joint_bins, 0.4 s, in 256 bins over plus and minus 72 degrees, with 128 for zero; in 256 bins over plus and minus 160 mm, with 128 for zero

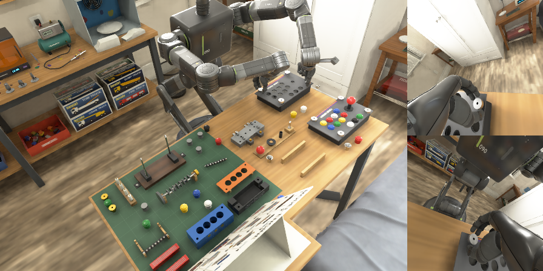R joints 96 10 -88 77 124 -96 -96, 414 23 865, 0 0 -100, -97 26 0, 29, tips 15 25 124, 24 69 125, 6 69 125, -10 41 66, -21 39 60. L joints 115 18 -121 70 108 -108 168, 537 218 866, 0 0 -100, 57 -82 0, 29, tips 15 -25 125, 24 -68 126, 6 -68 125, -10 -40 66, -21 -39 60. Torso joints 193. Base. Camera 1192 -866 1735, -59 40 -70, 63 77 -10

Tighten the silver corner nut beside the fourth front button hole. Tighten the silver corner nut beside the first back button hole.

128 128 128 128 128 128 128 52 128 131 128 128 125 128 128 125 128 128 128 128 128 128 128 128 128 128 128 128 128 128 13 128 122 128 128 135 128 128 133 128 128 128 128 128 128 128 128 128 128 128
